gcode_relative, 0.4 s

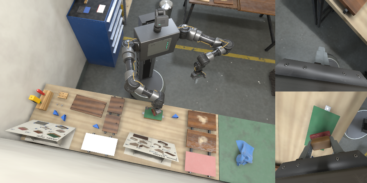R 595 -195 102, 1 0 -100, -100 -4 -1, 56. L 465 278 143, 34 0 -94, 0 -100 0, 0. Base. Camera 931 -506 1518, -37 15 -92, 34 94 1

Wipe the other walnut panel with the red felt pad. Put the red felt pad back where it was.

T1 G91 G1 X0.7 Y0.8 Z0.2 A0.0 B0.0 C0.0 S47.0
T2 G91 G1 X-0.3 Y0.8 Z0.2 A0.0 B0.0 C0.0 S0.2
M100 (base) 60.1 4.1 8.2
